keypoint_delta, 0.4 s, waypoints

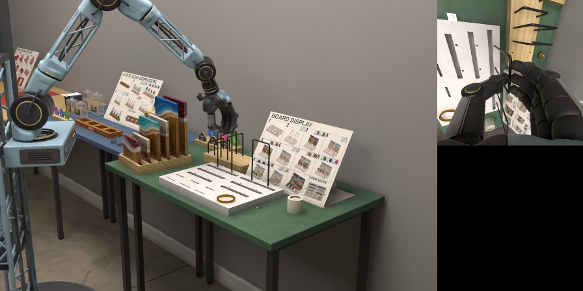R 21 603 2217, 28 93 24, 71 -36 61, 0, tips 0 -13 176, 30 10 178, 0 10 178, -30 10 178. Base. Camera 812, 0 29 96, 100 0 0

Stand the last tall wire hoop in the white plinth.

R500499500488507490511495510t500491500i500509500m500510500r500508500 B500500500
